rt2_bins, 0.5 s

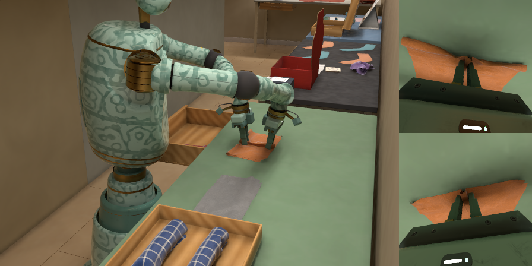R 540 -25 816, -14 9 -99, -50 -87 0, 17. L 455 22 815, 15 -10 -98, 53 85 0, 9. Base. Camera 106 -1578 1512, 10 92 -38, 99 -11 0

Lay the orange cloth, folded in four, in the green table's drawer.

0 126 125 131 128 128 128 200 128 128 128 128 128 128 244 128 128 128
